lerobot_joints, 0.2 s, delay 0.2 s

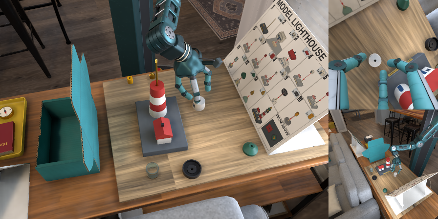R joints 81 28 62 42 -106 41, 263 -437 82, 31 -20 -93, -56 -83 0, 45, tips 0 -54 153, 17 10 152, -17 10 153. Torso joints 742. Base. Camera 343 -1026 792, -18 57 -80, 96 29 -1
{"j1.pos": 80.8, "j2.pos": 28.2, "j3.pos": 61.8, "j4.pos": 42.3, "j5.pos": -106.1, "j6.pos": 41.2, "grip.pos": 31, "thumb_x.pos": 0.0, "thumb_y.pos": -53.8, "thumb_z.pos": 152.8, "index_x.pos": 17.2, "index_y.pos": 9.9, "index_z.pos": 152.2, "middle_x.pos": -16.7, "middle_y.pos": 9.7, "middle_z.pos": 152.6, "t1.pos": 741.7, "forward.pos": 0.0, "left.pos": 0.0, "turn_left.pos": 0.0}

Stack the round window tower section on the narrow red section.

{"j1.pos": 80.7, "j2.pos": 28.9, "j3.pos": 55.1, "j4.pos": 41.3, "j5.pos": -101.6, "j6.pos": 37.2, "grip.pos": 31, "thumb_x.pos": 0.0, "thumb_y.pos": -53.8, "thumb_z.pos": 152.0, "index_x.pos": 17.3, "index_y.pos": 9.9, "index_z.pos": 152.2, "middle_x.pos": -16.9, "middle_y.pos": 9.6, "middle_z.pos": 152.6, "t1.pos": 741.7, "forward.pos": -0.1, "left.pos": 0.0, "turn_left.pos": 0.0}
